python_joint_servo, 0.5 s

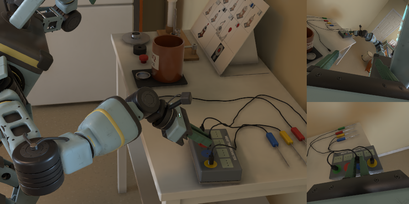R joints 142 83 -103 119 -130 57 -122, 586 -448 96, 82 -13 -56, -16 -99 0, 12. L joints 103 39 -8 136 -72 79 42, 342 116 309, 21 -93 -31, -87 -32 38, 110. Torso joints 291. Camera 140 -1437 864, 25 82 -52, 96 -27 3
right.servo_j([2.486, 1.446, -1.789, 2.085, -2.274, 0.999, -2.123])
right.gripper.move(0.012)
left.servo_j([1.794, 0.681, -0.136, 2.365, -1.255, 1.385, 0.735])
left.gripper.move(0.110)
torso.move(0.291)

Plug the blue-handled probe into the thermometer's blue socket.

right.servo_j([2.464, 1.447, -1.796, 2.089, -2.301, 0.985, -2.102])
right.gripper.move(0.000)
